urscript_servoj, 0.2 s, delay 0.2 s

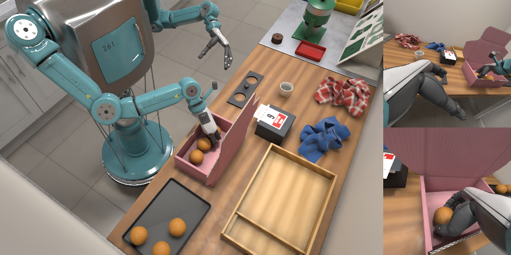R joints 49 -4 -63 71 7 -82 103, 526 60 44, 5 36 -93, 82 -55 -17, 45, tips 15 15 124, 22 74 125, 4 75 125. L joints -16 14 35 128 70 -76 25, 347 286 145, 15 -81 -57, -96 -26 13, 96, tips 15 12 123, 21 -106 124, 4 -106 125. Torso joints 363. Base. Camera 827 -439 909, -36 43 -82, 78 63 -1
servoj([0.8473, -0.0621, -1.0998, 1.2389, 0.1271, -1.4300, 1.7892]) # right
rq_move(135) # right
set_thumb([0.015, 0.015, 0.124]) # right
set_index([0.022, 0.074, 0.125]) # right
set_middle([0.004, 0.075, 0.125]) # right
servoj([-0.2838, 0.2447, 0.6024, 2.2263, 1.2265, -1.3337, 0.4277]) # left
rq_move(0) # left
set_thumb([0.015, 0.012, 0.123]) # left
set_index([0.021, -0.106, 0.124]) # left
set_middle([0.004, -0.106, 0.125]) # left
set_torso([0.363])
set_base([0.000, 0.000, 0.0000])

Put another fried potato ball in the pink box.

servoj([0.8917, -0.0783, -1.1660, 1.1642, 0.1852, -1.4107, 1.8270]) # right
rq_move(174) # right
set_thumb([0.015, 0.018, 0.124]) # right
set_index([0.021, 0.072, 0.125]) # right
set_middle([0.004, 0.073, 0.125]) # right
servoj([-0.2830, 0.2458, 0.6031, 2.2269, 1.2276, -1.3347, 0.4293]) # left
